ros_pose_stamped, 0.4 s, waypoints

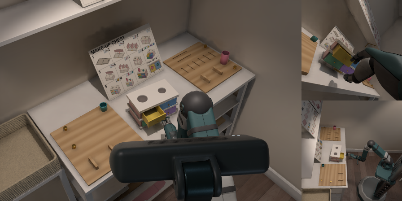R 600 41 872, 66 3 -75, 75 3 67, 52, tips 15 25 125, 21 92 125, 4 92 125. Base. Camera -224 259 1980, 68 -12 -73, -17 -99 0
pose: {position: {x: 0.5995, y: 0.0406, z: 0.8724}, orientation: {x: 0.646, y: 0.676, z: 0.258, w: 0.245}}
gripper: {position: 0.0520}
thumb: {thumb_x: 0.0154, thumb_y: 0.0248, thumb_z: 0.1246}
index: {index_x: 0.0214, index_y: 0.0915, index_z: 0.1254}
middle: {middle_x: 0.0043, middle_y: 0.0920, middle_z: 0.1252}
base: {forward: 0.0000, left: 0.0000, turn_left: 0.000}

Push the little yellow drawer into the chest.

pose: {position: {x: 0.6027, y: 0.0410, z: 0.8687}, orientation: {x: 0.648, y: 0.676, z: 0.254, w: 0.243}}
thumb: {thumb_x: 0.0154, thumb_y: 0.0255, thumb_z: 0.1241}
index: {index_x: 0.0214, index_y: 0.0913, index_z: 0.1253}
middle: {middle_x: 0.0043, middle_y: 0.0911, middle_z: 0.1246}
base: {forward: -0.0001, left: 0.0000, turn_left: 0.000}
